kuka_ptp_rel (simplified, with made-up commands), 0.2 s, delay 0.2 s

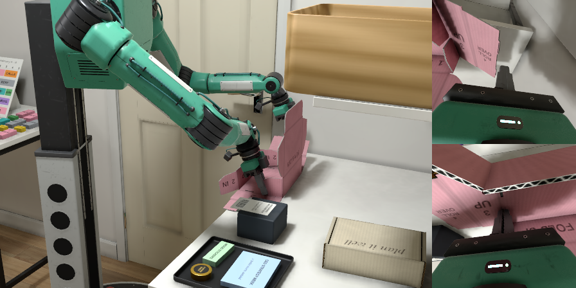R joints 51 2 -100 74 29 -77 105, 524 74 18, 39 -12 -91, 29 96 0, 3. L joints 14 37 -14 89 34 -70 -8, 622 431 111, 43 -1 -90, 30 94 14, 0. Torso joints 830. Base. Camera 546 -1505 749, -11 93 -34, 99 12 1

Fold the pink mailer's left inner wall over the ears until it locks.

R: GRIP(0.8)
L: PTP_REL {A1 -0.74, A2 -0.51, A3 0.08, A4 0.25, A5 -0.11, A6 1.25, A7 0.25}
L: GRIP(0.4)
